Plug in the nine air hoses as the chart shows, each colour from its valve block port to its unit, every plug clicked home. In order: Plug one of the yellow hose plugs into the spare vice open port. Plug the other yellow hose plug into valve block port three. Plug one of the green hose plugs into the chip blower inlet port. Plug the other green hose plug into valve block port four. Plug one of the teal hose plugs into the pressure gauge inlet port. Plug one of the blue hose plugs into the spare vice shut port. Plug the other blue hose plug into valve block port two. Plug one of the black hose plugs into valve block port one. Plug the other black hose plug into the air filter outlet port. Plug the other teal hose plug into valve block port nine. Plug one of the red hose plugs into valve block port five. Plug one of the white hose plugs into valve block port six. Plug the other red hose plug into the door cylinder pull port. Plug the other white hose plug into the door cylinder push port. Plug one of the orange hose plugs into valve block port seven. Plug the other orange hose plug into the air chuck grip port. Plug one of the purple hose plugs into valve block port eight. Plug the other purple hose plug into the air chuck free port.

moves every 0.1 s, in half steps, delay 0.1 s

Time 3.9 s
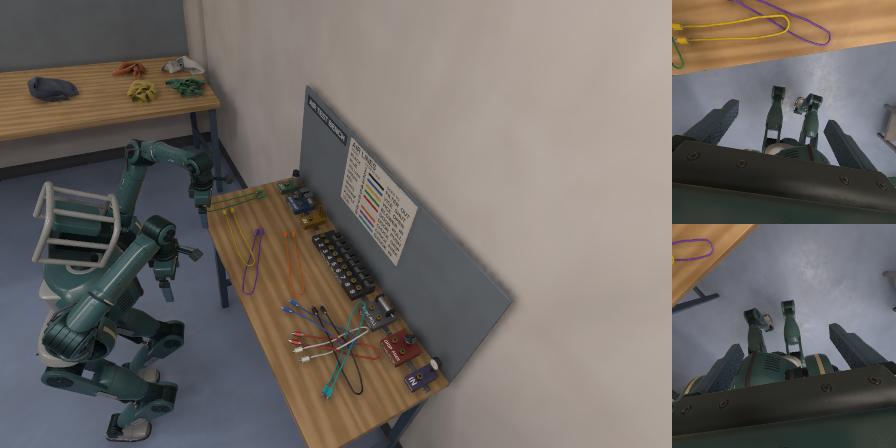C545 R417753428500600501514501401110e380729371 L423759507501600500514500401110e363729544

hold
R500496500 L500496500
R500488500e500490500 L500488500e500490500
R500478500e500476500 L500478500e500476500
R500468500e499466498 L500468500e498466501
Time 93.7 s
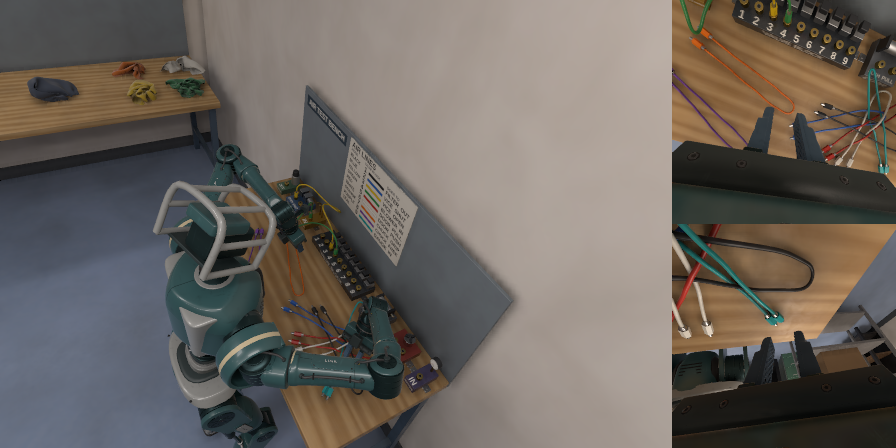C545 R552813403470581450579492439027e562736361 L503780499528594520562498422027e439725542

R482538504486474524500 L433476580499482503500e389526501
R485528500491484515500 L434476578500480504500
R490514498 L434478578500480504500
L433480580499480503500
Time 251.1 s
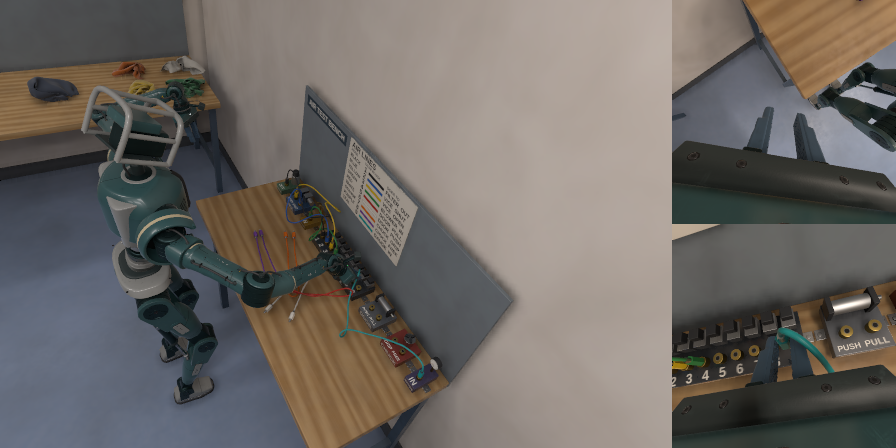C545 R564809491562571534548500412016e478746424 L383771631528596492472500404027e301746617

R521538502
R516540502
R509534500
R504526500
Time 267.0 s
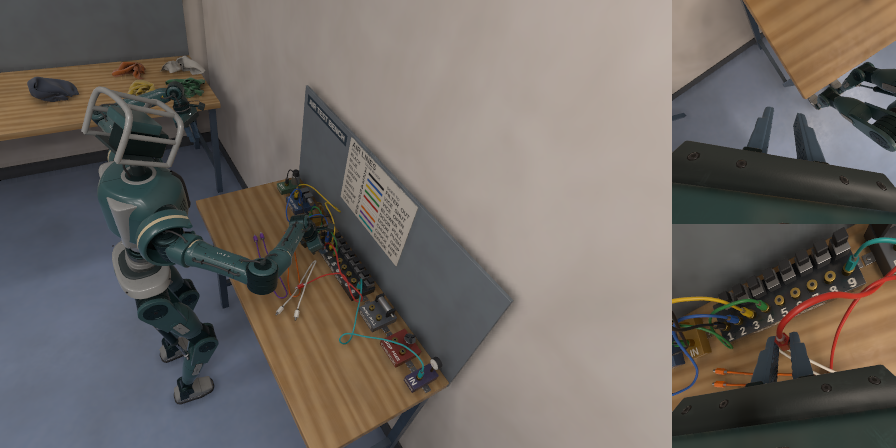C545 R530801514547584527536510407016e481739430 L383771631528596492472500404027e301747617

R565534539502484466500e514526537 Le500500500
R557536534502490479500e513524540
R546530525e512516541
R525516513e507506525
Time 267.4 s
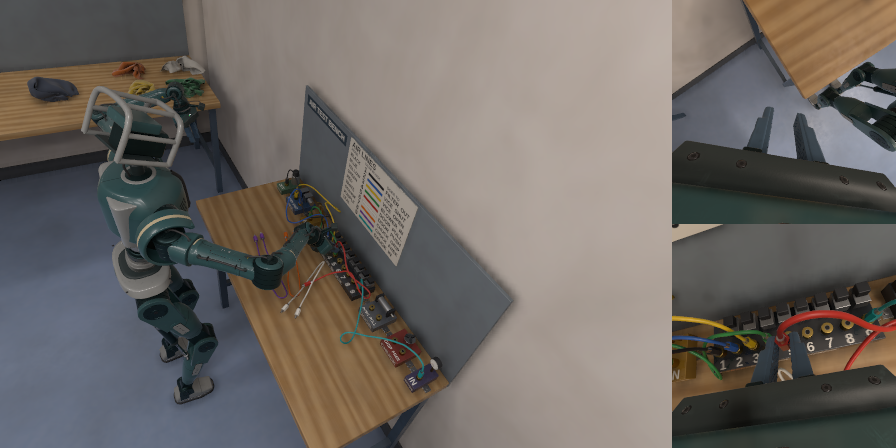C545 R544808522561571534549500413016e484743438 L383771631528596492472500404027e301747617

Re502502505
hold
hold
R508516503
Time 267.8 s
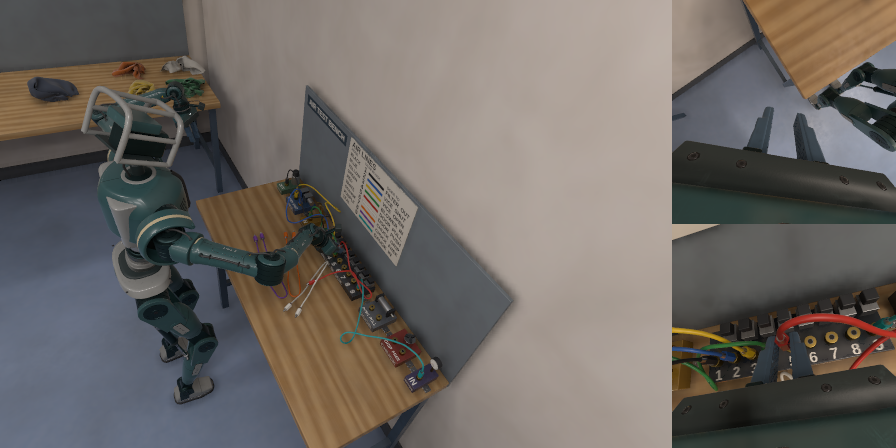C545 R547809524562571534549500413016e485744442 L383771631528596492472500404027e301747617

R514530507
R514538507
R509540505
R505534502
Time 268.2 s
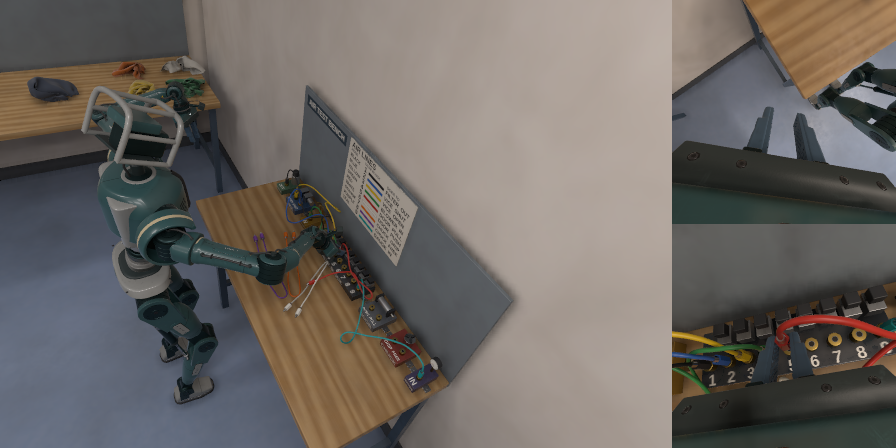C545 R549815525562571534549500413016e485747444 L383771631528596492472500404027e301747617

R503526501
R500514500
hold
hold
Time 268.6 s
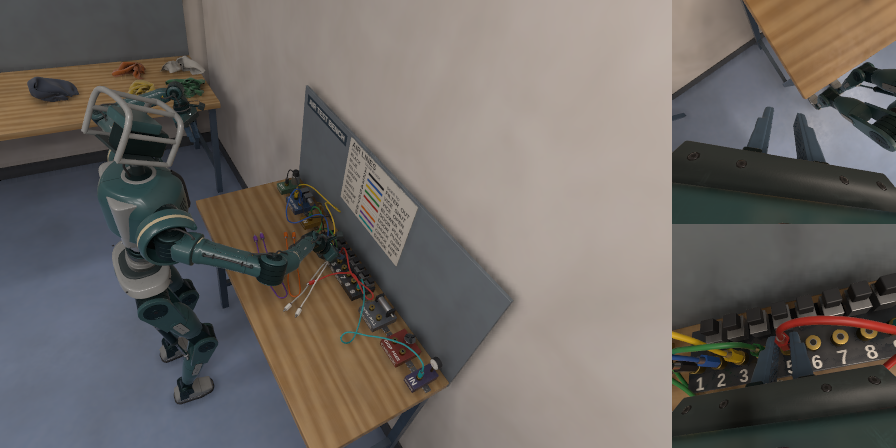C545 R550821525562571534549500413016e485751446 L383771631528596492472500404027e301747617

hold
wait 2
R502498499
hold
hold
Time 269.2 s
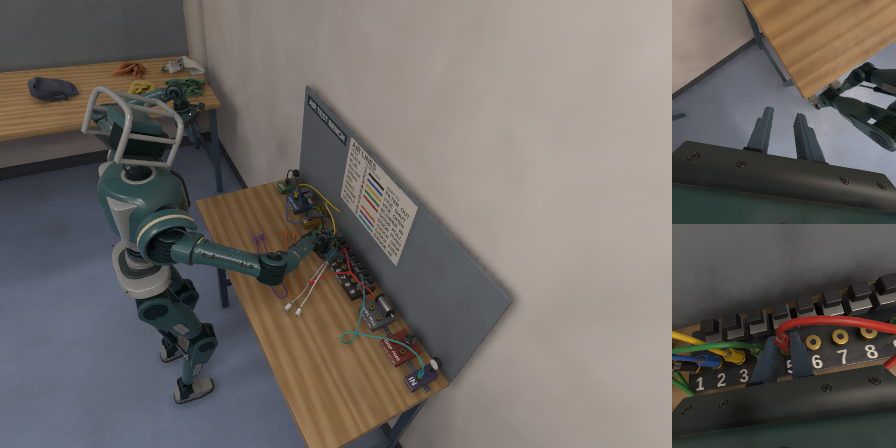C545 R550820525562571534549500413016e485751446 L383771631528596492472500404027e301747617

hold
R499506498
R497512499
R500514500
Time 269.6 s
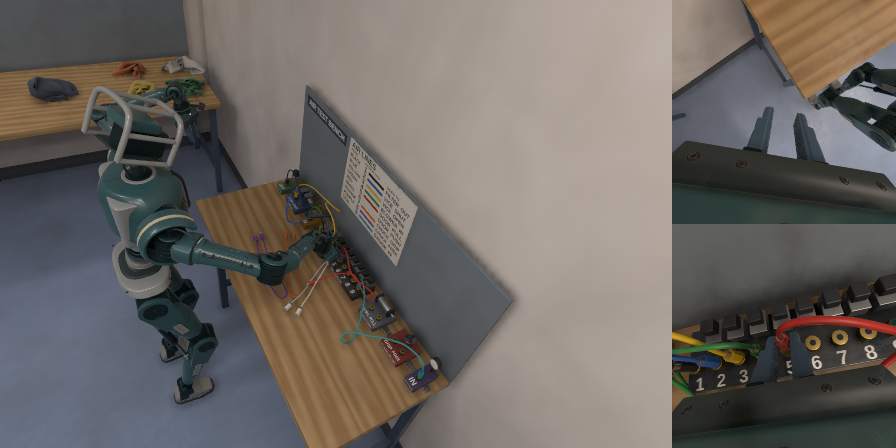C545 R550821525562571534549500413016e485751446 L383771631528596492472500404027e301747617

R500512500
R500512500
R498514501
hold
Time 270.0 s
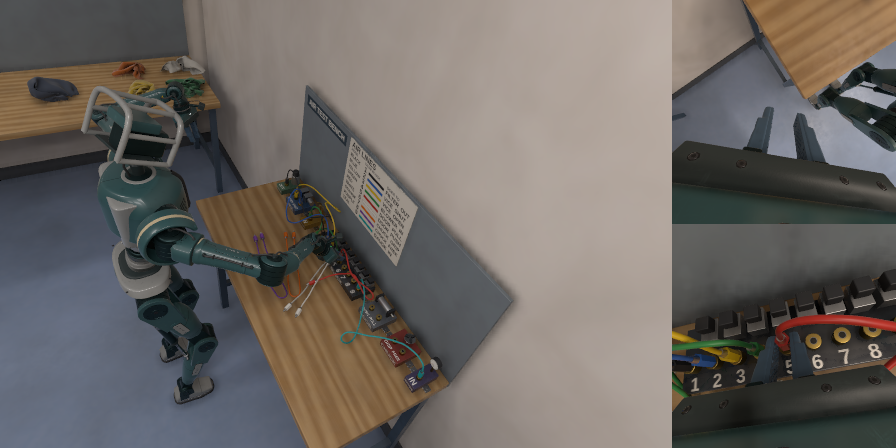C545 R550823525562570535549500413016e485752447 L383771631528596492472500404027e301747617

hold
R499518498
R500526500
R500532500
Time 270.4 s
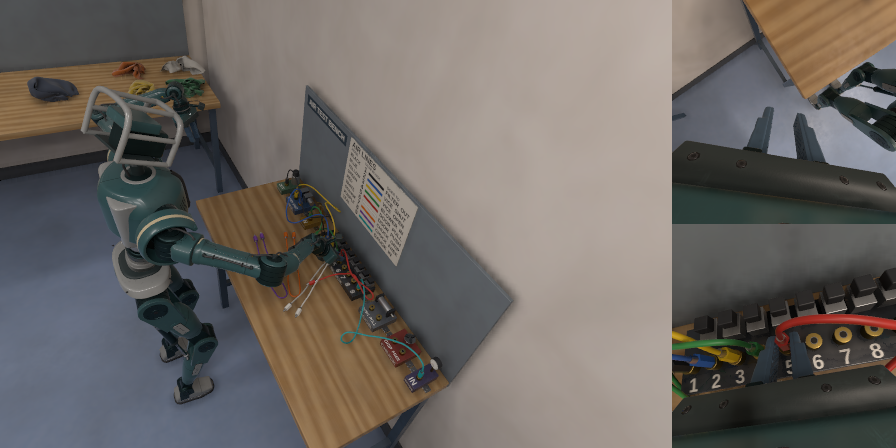C545 R550824525562570535549500413016e485753447 L383771631528596492472500404027e301747617

R502536499
R502536499
R500526500
R499514498e502494505
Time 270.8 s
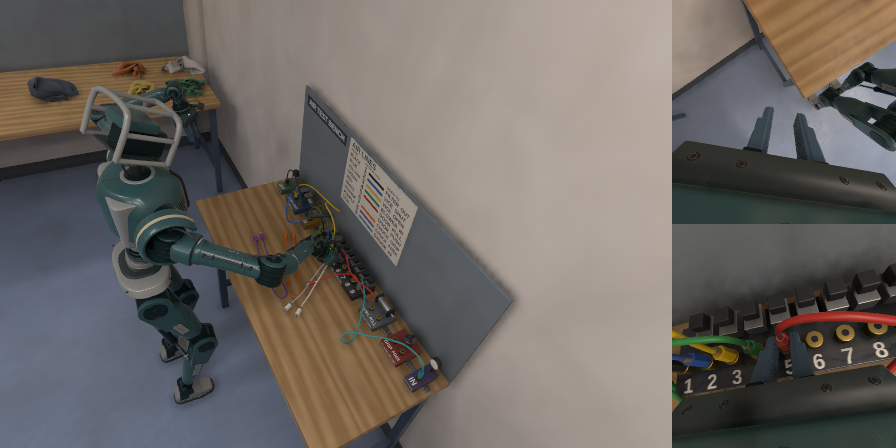C545 R550826526563569535549500413016e485755447 L383771631529595492472500404027e301747617

R499502498
R499496498
R499494498
R499502498
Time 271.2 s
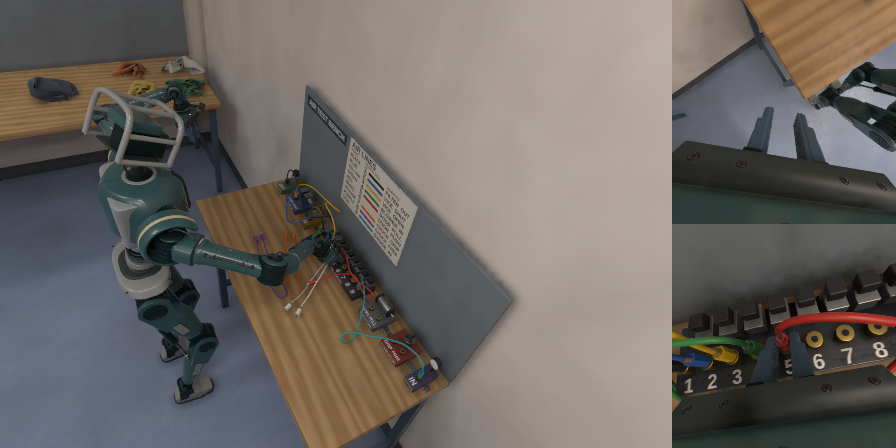C545 R550826526562571534549500413016e485753448 L383771631528596492472500404027e301747618

R499508498
R499506498
R499502498
hold
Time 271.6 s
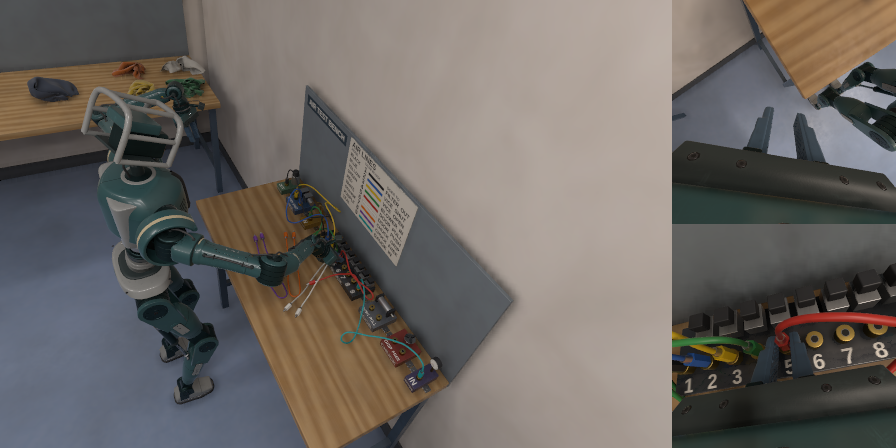C545 R550826526562570535549500413016e485753448 L383770631528596492472500404027e301747618

hold
R499500498
hold
R499500498500500500511
hold
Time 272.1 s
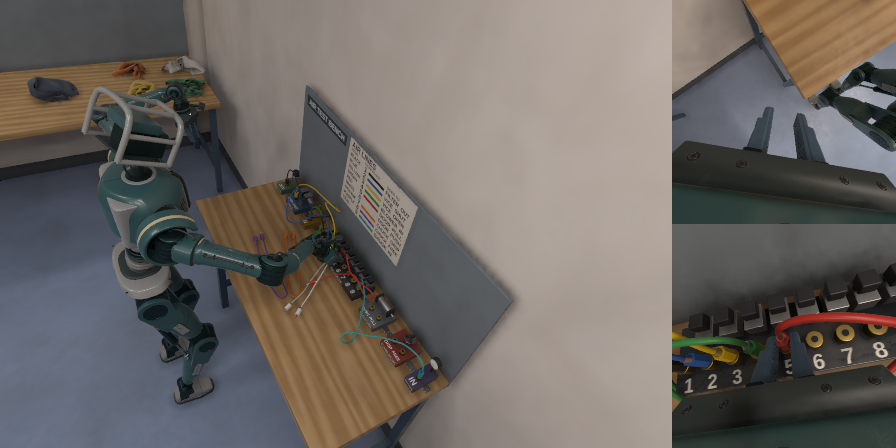C545 R550826526562571534549500413016e485753448 L383771631528596492472500404027e301747618

hold
hold
R496498500
R483482492
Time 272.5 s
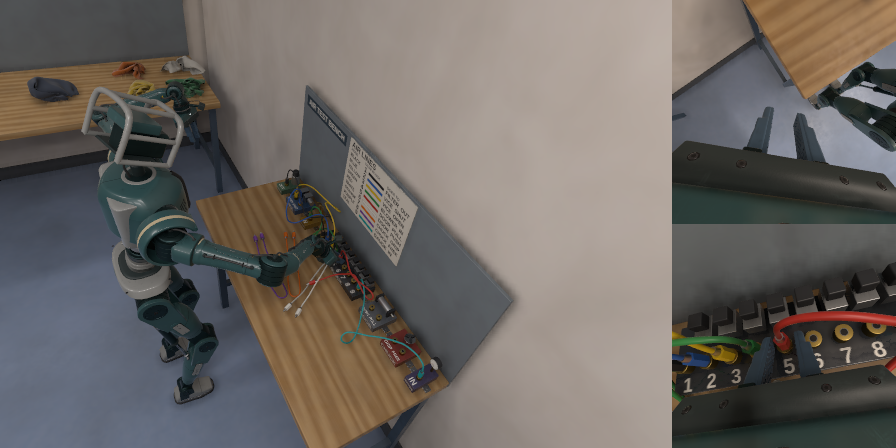C545 R550826525562571534549500413027e485753447 L383771631528596492472500404027e301747618

R470460483
R452440471
R438430464497500503500e485456437
R429428459491500515500e484446444 Le497496499
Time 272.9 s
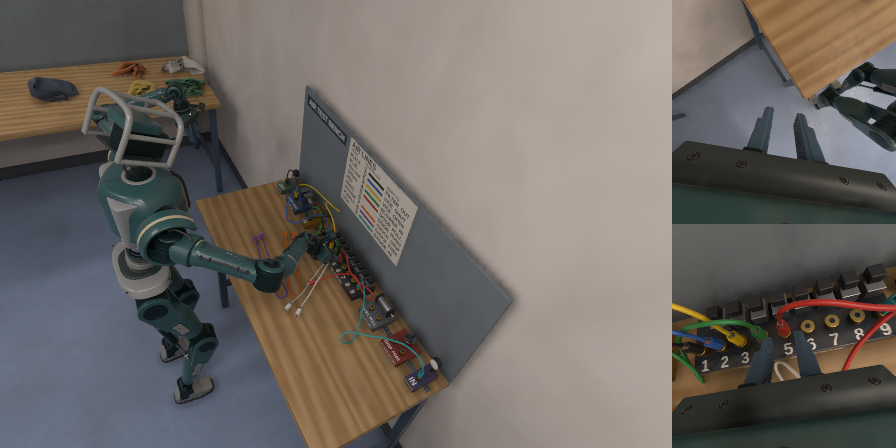C545 R541816521562571534549500413027e484750439 L383771631528596492472500404027e301747618

R423432455485500526500e482446453
R415440452481500532500
R415442452480500535500
R430454461483500530500
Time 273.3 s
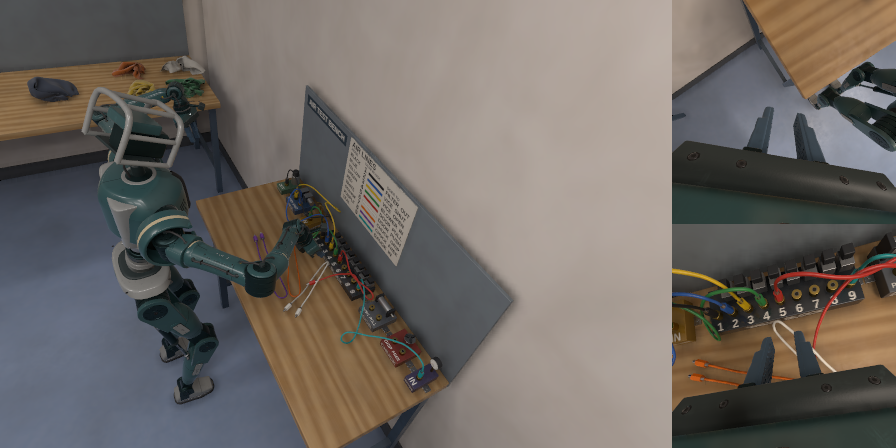C545 R524802511547584526548500412027e480739428 L383771631528596492472500404027e301748618

R448470473485498524500
R472486486491500515500
R491496495
hold
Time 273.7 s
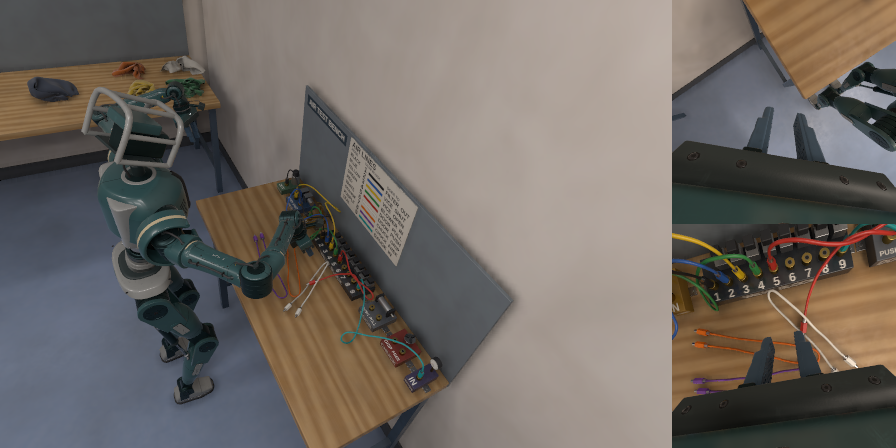C545 R515796506535592519548500413027e478735424 L383771631528596492472500404027e301747618

hold
hold
hold
R500502491492494508500
R502504479483486516500
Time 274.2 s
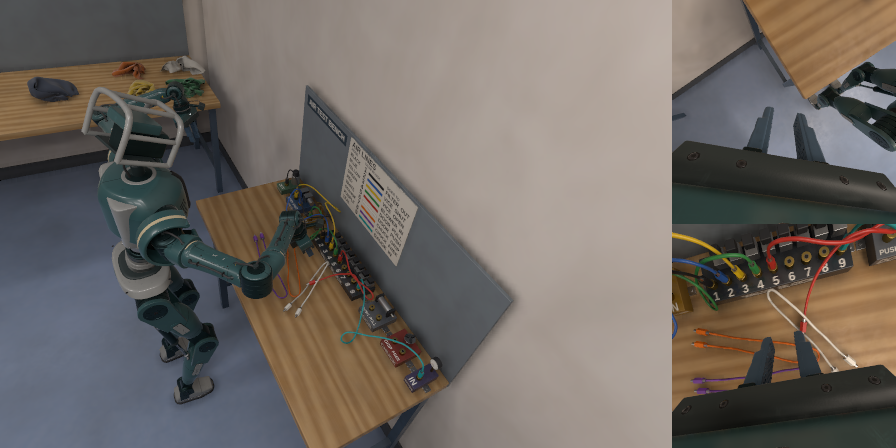C545 R515796506534592519549500413027e478735424 L383771631528596492472500404027e301747618

R506512469473480523500e509488520
R507522462468476527500e514490531
R505530463465474531500e517498538
R504538465465472531500e520502550
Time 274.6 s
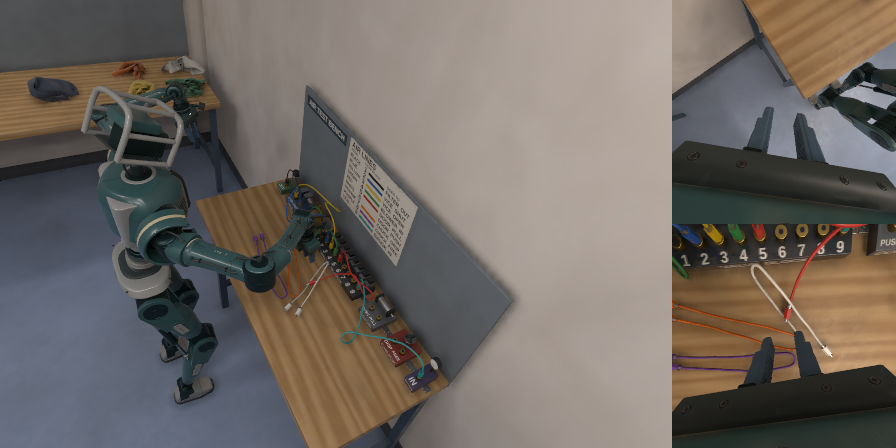C545 R516800499515599503563493422027e479733428 L383771631528596492472500404027e301747617

R505544467465472531500e521508556
R507546466465474531500
R504546465465474531500
R502546464465474531500
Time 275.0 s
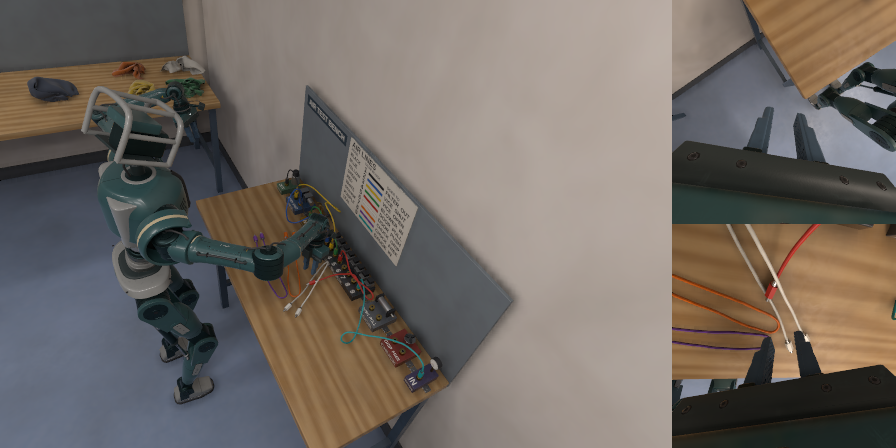C545 R517809491493597478579492439027e484735440 L383771631528596492472500404027e301747617

R500546461465472531500
R498542461466474528500
R497532464475480522500
R497522469484488514500
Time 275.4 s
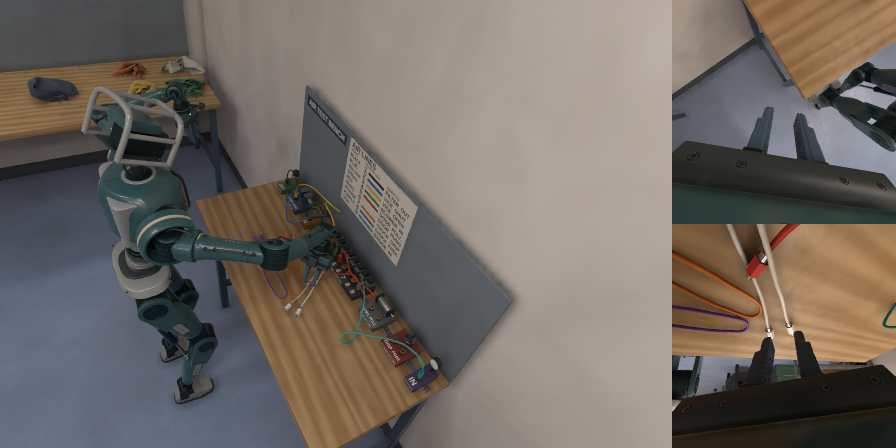C545 R517819483479585452590498457027e486742453 L383771631528596492472500404027e301747617

R498512481492494506500
R499506494
hold
hold
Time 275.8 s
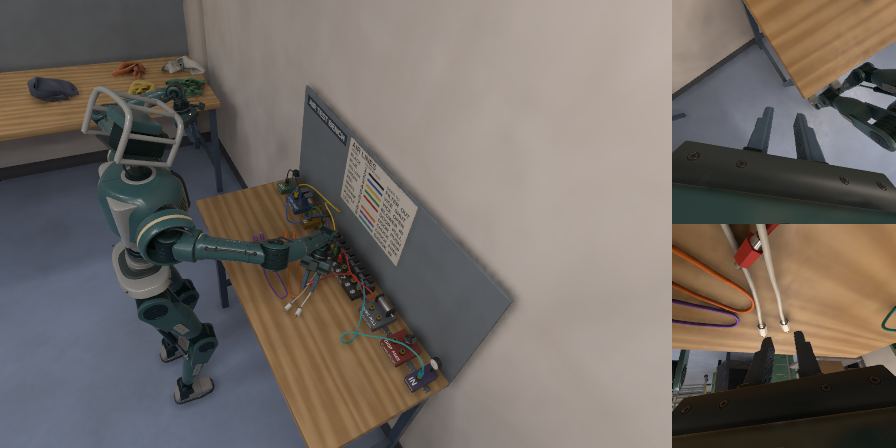C545 R517821479477582447592500461027e487745456 L383771631528596492472500404027e301747617

R491510480502500499500
R483520457
R478530446504500498500e495494445
R477536449505500498500
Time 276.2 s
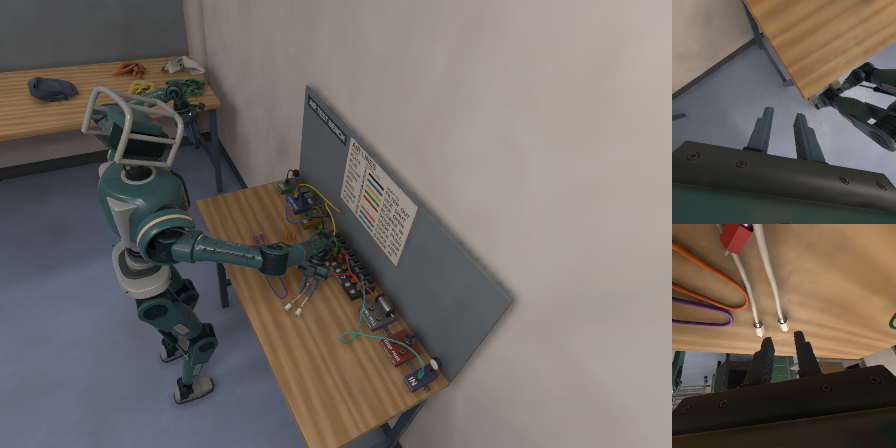C545 R514824474478582448592500461027e486745451 L383771631528596492472500404027e301747617

R481542456504500498500
R485544465504500498500
R492540482
R498532496
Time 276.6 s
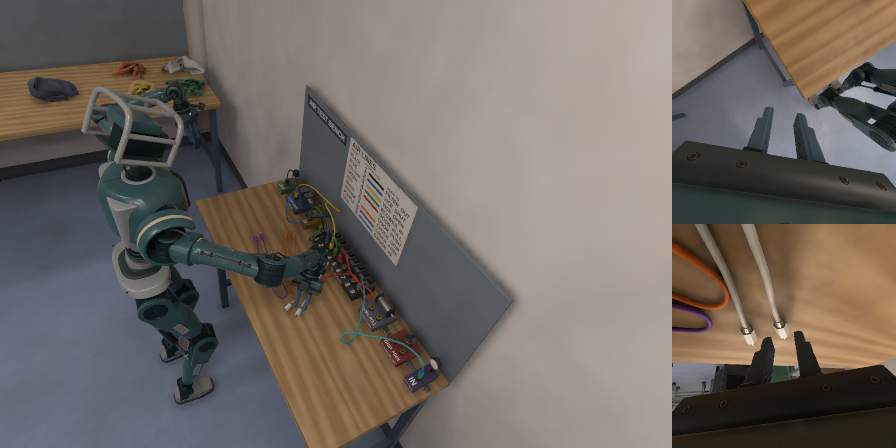C545 R510833465479584451592500461027e485747442 L383771631528596492472500404027e301747617

R501524502
R501518502
hold
R500502500
